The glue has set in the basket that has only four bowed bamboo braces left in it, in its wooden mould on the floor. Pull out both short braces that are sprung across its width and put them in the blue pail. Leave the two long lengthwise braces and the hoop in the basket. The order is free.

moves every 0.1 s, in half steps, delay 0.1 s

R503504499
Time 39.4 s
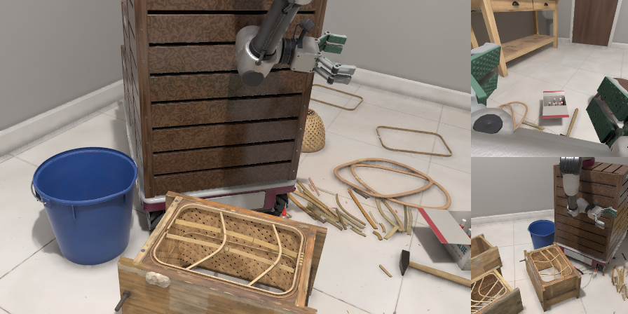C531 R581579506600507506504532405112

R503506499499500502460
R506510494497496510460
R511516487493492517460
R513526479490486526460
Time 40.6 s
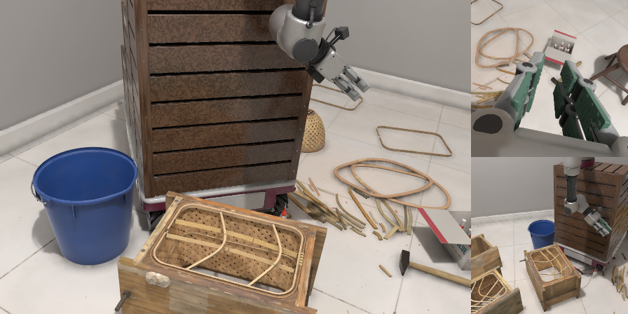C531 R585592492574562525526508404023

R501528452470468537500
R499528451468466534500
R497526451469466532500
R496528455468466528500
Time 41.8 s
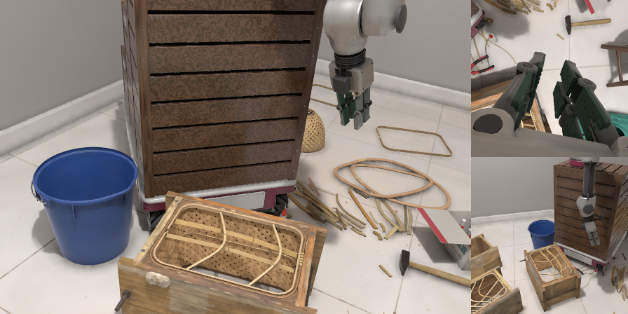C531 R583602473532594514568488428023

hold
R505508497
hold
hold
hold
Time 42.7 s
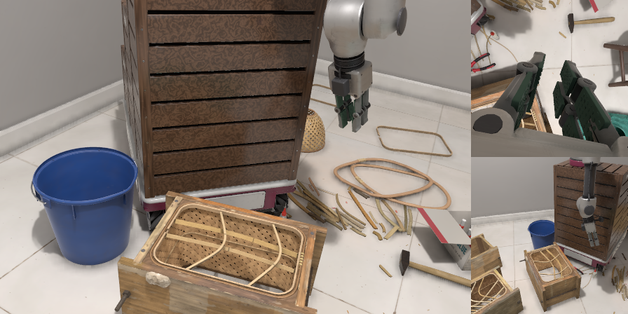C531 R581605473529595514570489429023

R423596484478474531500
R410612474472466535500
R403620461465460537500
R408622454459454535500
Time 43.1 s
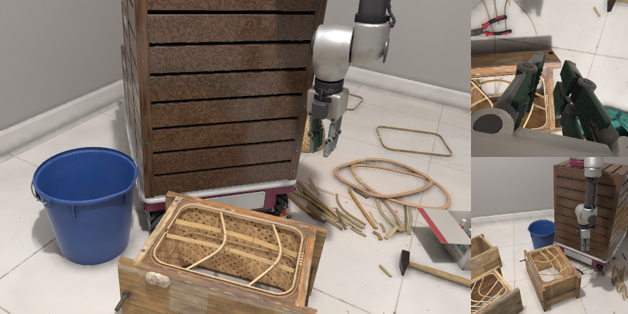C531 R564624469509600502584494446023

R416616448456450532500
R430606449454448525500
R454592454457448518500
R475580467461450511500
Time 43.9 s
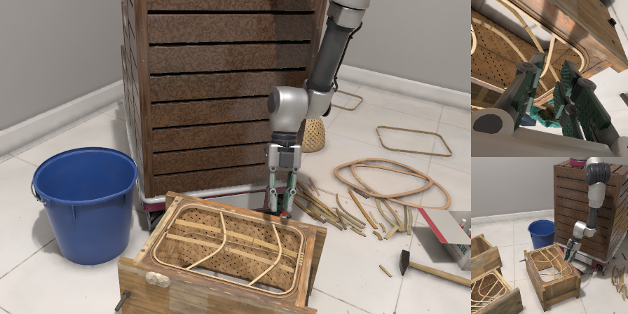C531 R544659456504588453599501510023

R504512501494492498500
R502506501
hold
hold
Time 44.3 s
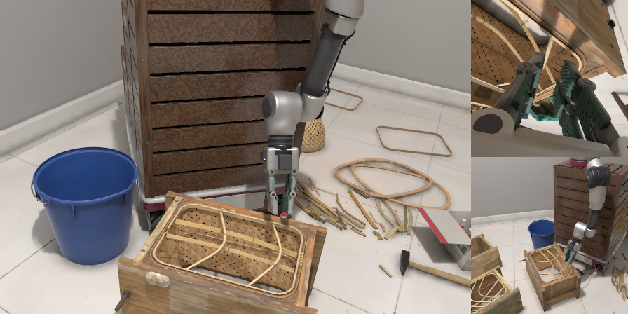C531 R544660456507587451599500514023

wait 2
R500516487
R498528474500498500500
R496538465
R497544463
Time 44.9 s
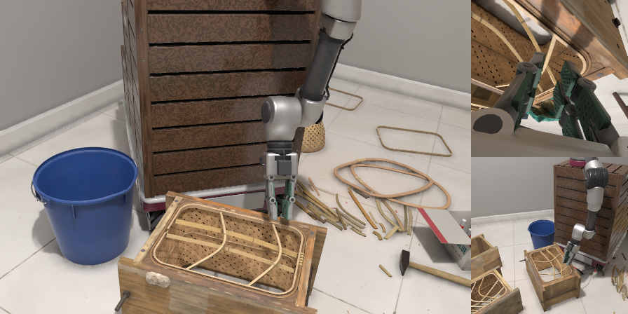C531 R544663453508587451599500515023

R499544464
R499542470
R501536477
R503530484
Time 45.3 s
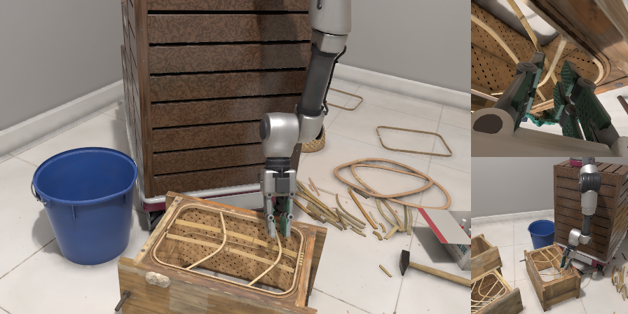C531 R544672446508587451599500515023

R503518490
hold
hold
R503504499500500500477
hold
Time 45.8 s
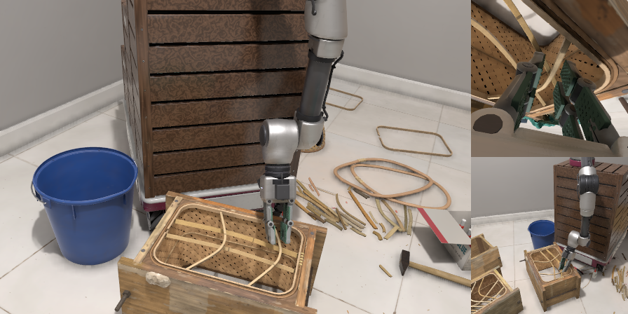C531 R544674445508587451599499515023

hold
hold
hold
hold
R500506500
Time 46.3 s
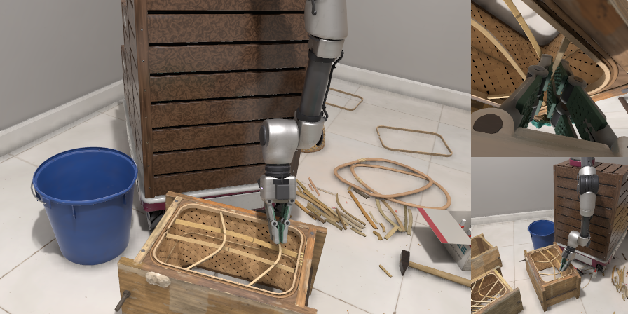C531 R544674445508587451599499515005

hold
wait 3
R504504495502490501500
R505502491502480501500
R506496489504484499500
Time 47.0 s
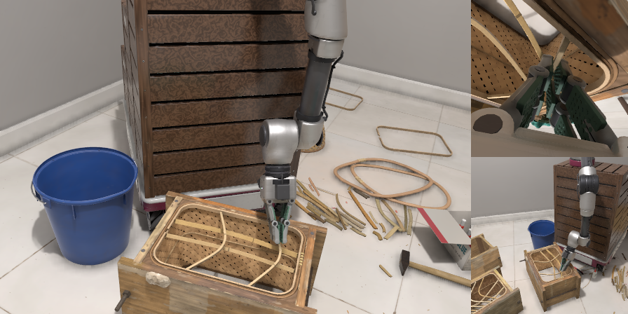C531 R544674445509587451599500517005

R505488491508492496500
R503482490512498495500
R501480492514500494500
R499482497514510496500
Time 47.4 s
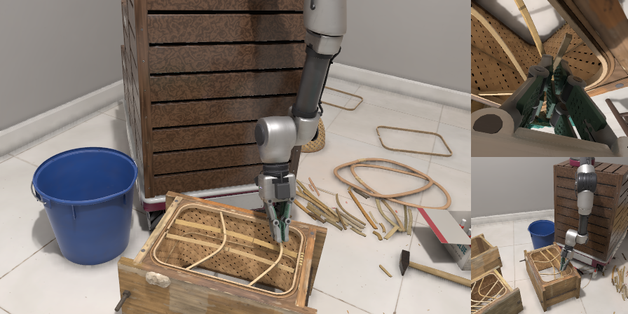C531 R545671444514589457597496524005

R494484505513522498500
R493486508510530501500
R493490510510536503500
R490494512506536506500
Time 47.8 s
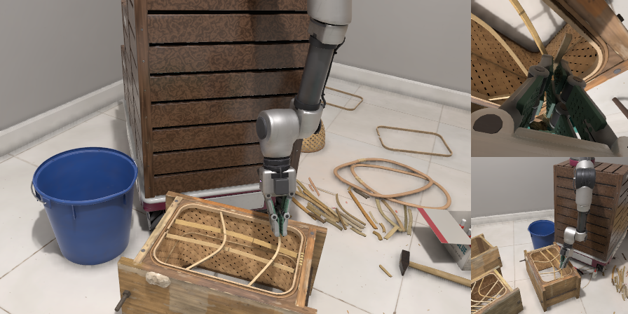C531 R543667445511593464599493510005

R493496510506532506500
R496492505505524506500
R499486504503516503500
R502472501
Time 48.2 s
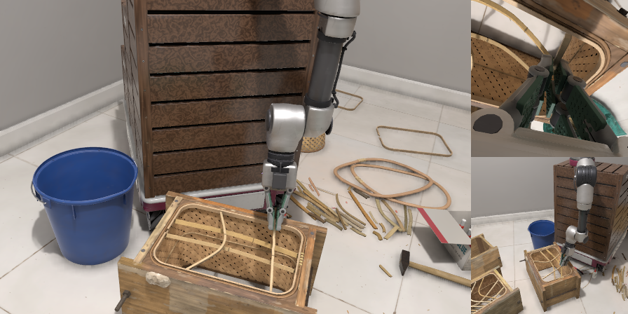C531 R541665448500594467599496488005

R503458499500504500500
R503454497
R503456497
R503468497
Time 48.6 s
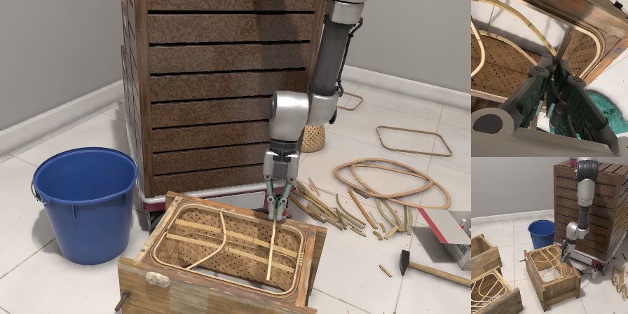C531 R541656449499594467599496484005

R503480499
R503494499
R503500499
hold
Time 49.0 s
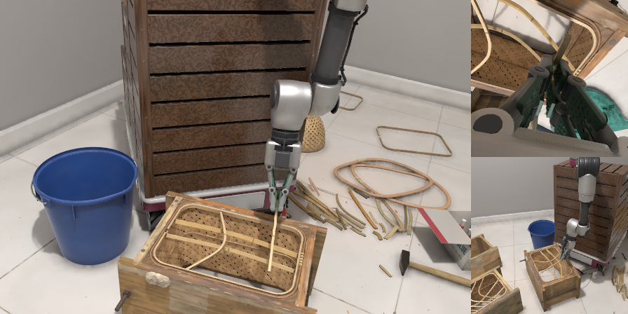C531 R541651449499594467599496484005

hold
hold
R485498487502506501500
R464490476505514497500
R436482463508524494500
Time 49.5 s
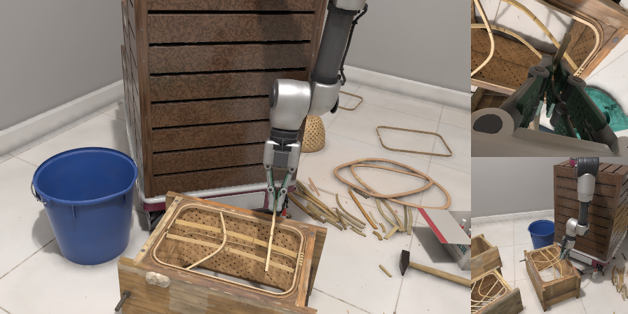C531 R539650447498595468598496481005

R417476459511532493500
R399470453511538493500
R388468456511542491500
R379468464511544491500
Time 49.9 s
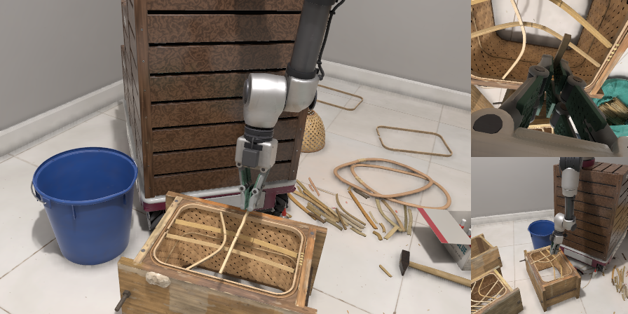C531 R521644439497597476591492459005

R376470473512544489500
R375470484512544489500
R372472493510544488500
R373474504510544488500
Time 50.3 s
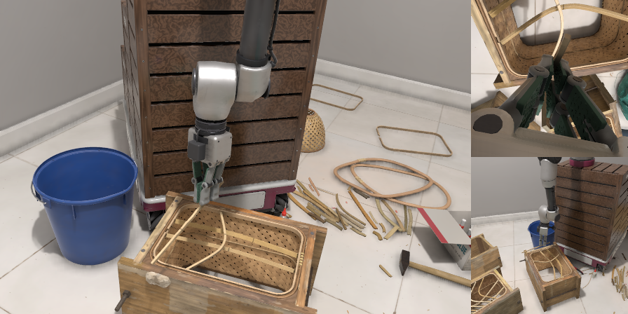C531 R496637434500599485573490433005

R374476515508546488500
R375476523508546488500
R376478534509546486500
R381480546507546485500
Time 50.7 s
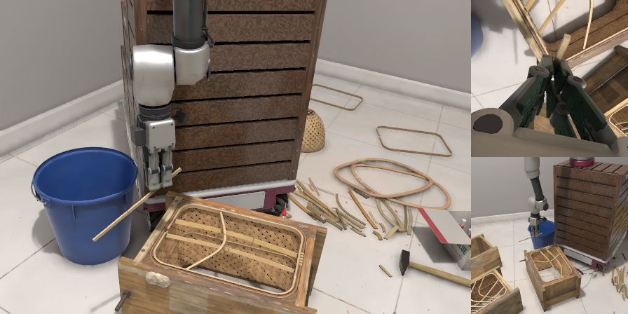C531 R469631437506599491547489412005

R384482556507546485500
R389482566507546485500
R395484574505546483500
R403486587505548483500
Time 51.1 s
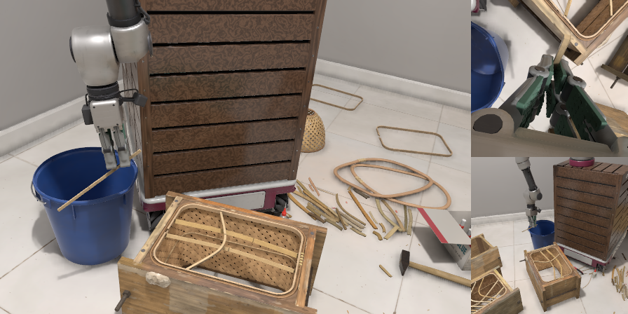C531 R446627448515599492515490402005

R412488594504548482500
R420490601504548482500
R430492608502548482500
R442494616502550482500
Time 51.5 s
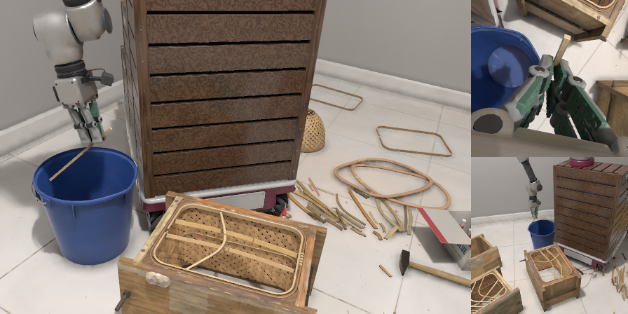C531 R427624467524596488480493402005

R454496618502550482500
R470500608501544484500
R481500593499538485500
R490502566499526489500
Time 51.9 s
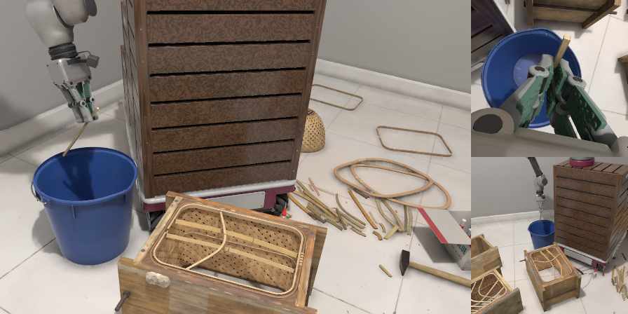C531 R418623490531593479448498414005

R494502544500518494500
R500502521
hold
hold
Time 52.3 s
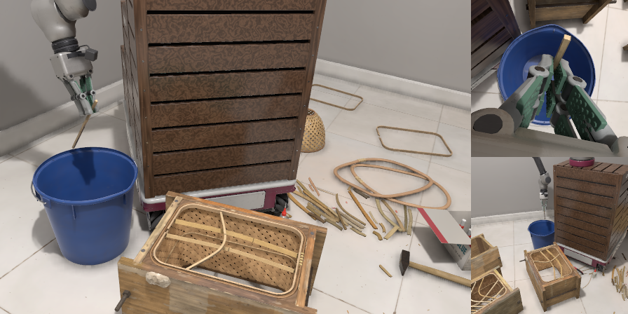C531 R416623498532591475439500421005

R504502499500500500500
hold
R504506499
R503526499
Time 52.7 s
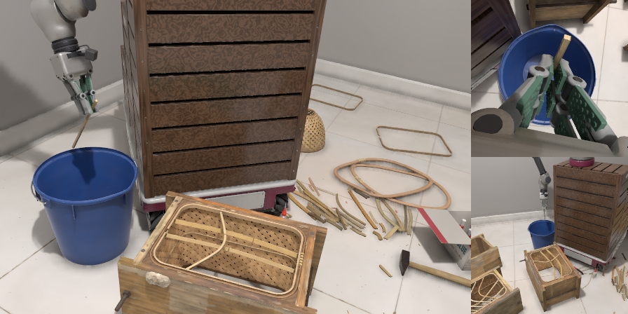C531 R416623498532591475439500421005

R503552497
R505584497
R505608497
R504624499
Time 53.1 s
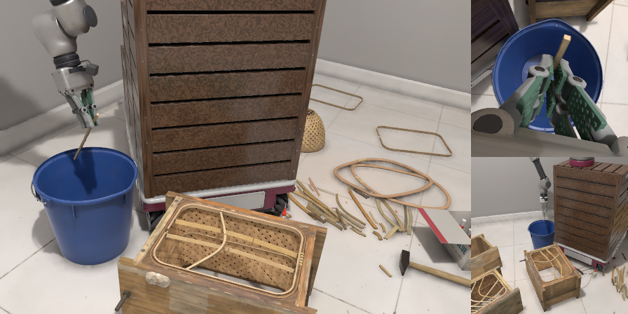C531 R416635497533591475439501420005

R503630499499500502500
R503632499
R503630497
R505620497501500503500
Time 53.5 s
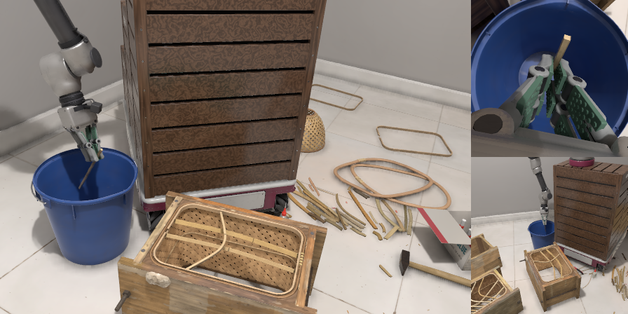C531 R417662497534591475440501420005

R504606499
R502580501
R502552501499500504518
R503526499
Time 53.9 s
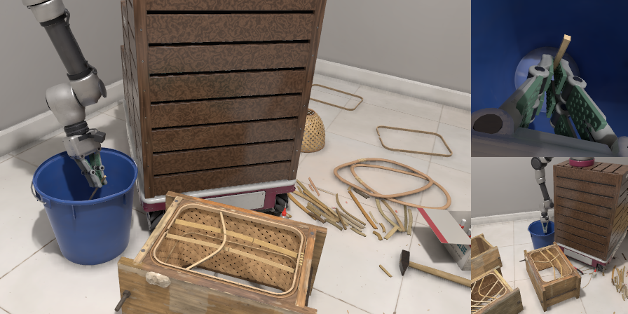C531 R417681497534591476440501420005

R503508499499500502500
R503500499
hold
hold
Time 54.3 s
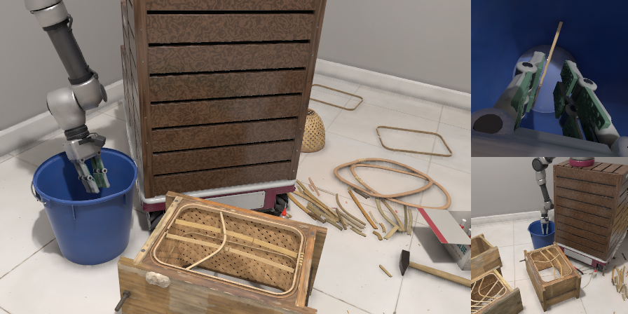C531 R417683497533591476440501420024

hold
hold
R504478501
R501452503
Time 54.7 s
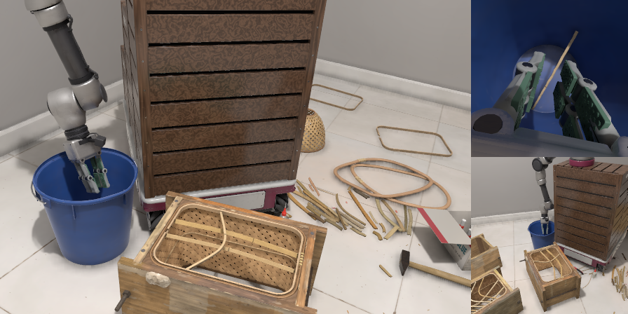C531 R417683497533591476440500420024

R497420501
R498398499500498500500
R499378489499494502500
R502376475498486506500
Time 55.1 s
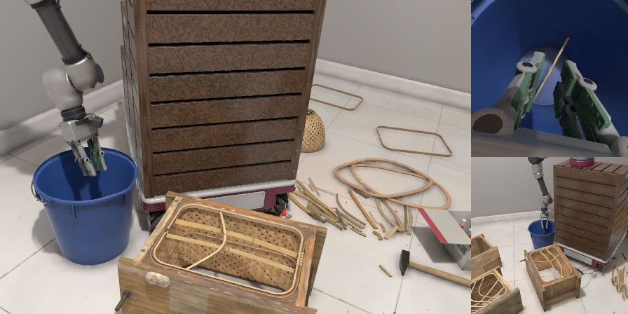C531 R416663497532591476441499419024

R507404444496470511500
R514440416495456515500
R525466401494448519500
R533478401493448521500
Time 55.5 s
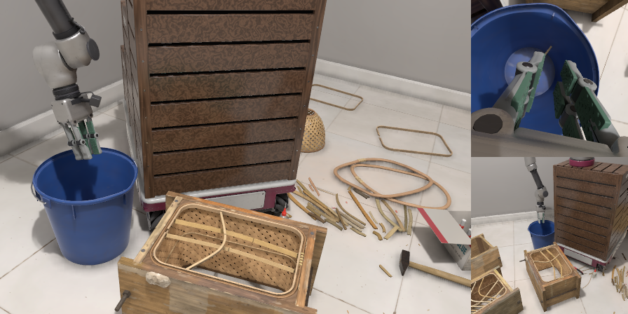C531 R417648485529594480461492408024

R545484405491448520500
R552488409491448520500
R560490416490448520500
R567494422490448520500
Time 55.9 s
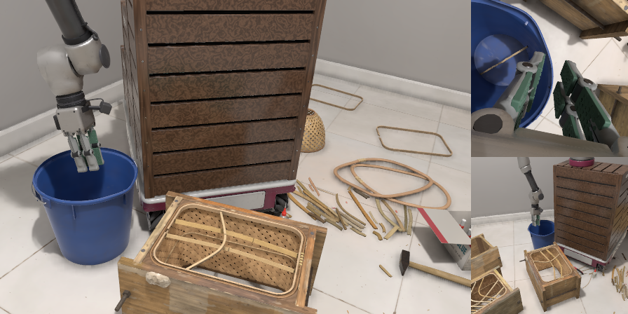C531 R426645466522596484498484401024

R576498432490448520500
R581500436490448520500
R588502446490448520500
R592506454490448518500
